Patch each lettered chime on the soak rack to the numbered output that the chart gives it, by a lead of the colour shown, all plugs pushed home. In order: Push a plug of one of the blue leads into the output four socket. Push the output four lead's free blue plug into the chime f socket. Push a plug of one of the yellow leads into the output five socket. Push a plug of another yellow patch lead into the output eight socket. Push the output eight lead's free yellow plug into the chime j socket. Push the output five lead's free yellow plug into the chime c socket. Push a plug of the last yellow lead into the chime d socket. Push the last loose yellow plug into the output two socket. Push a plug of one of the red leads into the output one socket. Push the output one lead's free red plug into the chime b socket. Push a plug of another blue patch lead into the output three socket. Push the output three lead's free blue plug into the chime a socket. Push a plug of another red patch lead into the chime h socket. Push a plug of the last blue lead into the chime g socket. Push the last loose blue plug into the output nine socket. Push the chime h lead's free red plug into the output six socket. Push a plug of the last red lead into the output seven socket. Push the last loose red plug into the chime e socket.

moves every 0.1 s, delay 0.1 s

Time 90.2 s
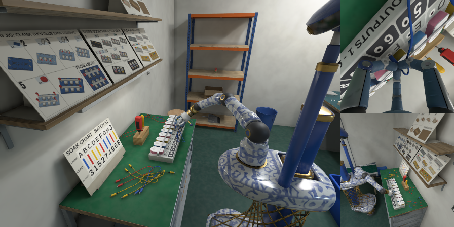C526 R512691586428569495432428486001t500492630i510504633m493503633e594610528

hold
hold
R501504500
R502505500
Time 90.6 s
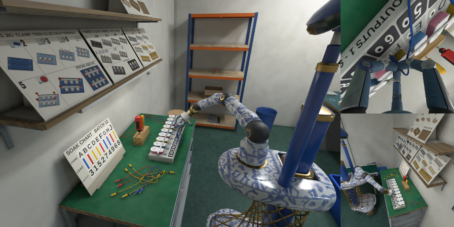C526 R512691586428569495432428486001t500492630i510504633m493503633e594610527

R502506500
R501507500m512494492
R500508500
R500508500
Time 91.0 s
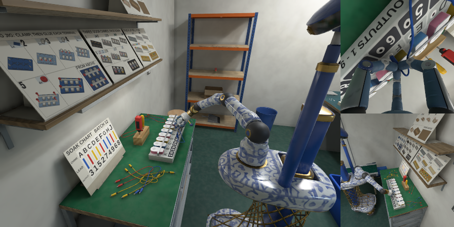C526 R512692586428569495432428486002t500492630i509505633m493503633e594610528

R500508500
hold
R500502500
R501501500
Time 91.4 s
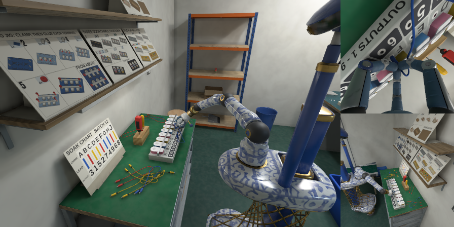C526 R512693586428569495432428486001t500492630i510505633m493503633e594611528

R501500500
R501499500
hold
Rt500504498
R501500500m512495491
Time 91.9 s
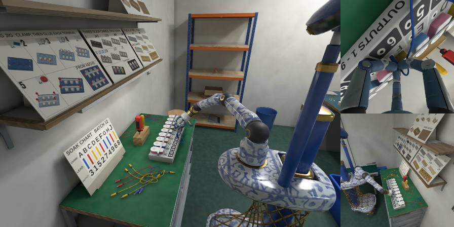C526 R512692586428569495432428486001t500492631i510504633m493503634e594610528

Ri489495492
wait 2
Rt500503498i490496493m510496492
Rt500498500i496499496m503500495
Rt500492502i503503499m495505498
Rt500490502i506505499m492506499
Ri507505500m491507500
Ri505504501m494504501
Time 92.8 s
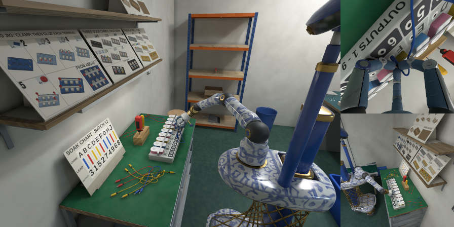C526 R513693586428570495432428486014t500484632i513507632m488507632e594610528

Rt500499500i502501501m498501501
hold
R504496499
R511488499
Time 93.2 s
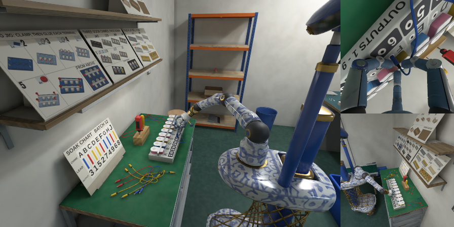C526 R513692586428570495432428486020t500482633i516509633m484509633e595609528

R516477493500500499500
R517468482500500498500
R513466470499500494500
R506471458497501489500
